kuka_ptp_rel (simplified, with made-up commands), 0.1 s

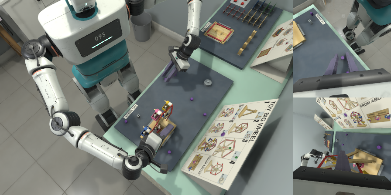R joints 74 14 -64 42 -58 83 8, 570 28 186, -22 84 -50, 12 -48 -87, 0. L joints 81 81 -103 123 -74 61 -74, 299 237 51, -13 -48 -87, -96 27 0, 32. Torso joints 361. Base. Camera 744 -178 972, -39 24 -89, 60 80 -5

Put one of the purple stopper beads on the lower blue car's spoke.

L: PTP_REL {A1 -0.40, A2 -0.26, A3 -0.20, A4 -0.36, A5 -0.13, A6 -0.39, A7 -0.29}
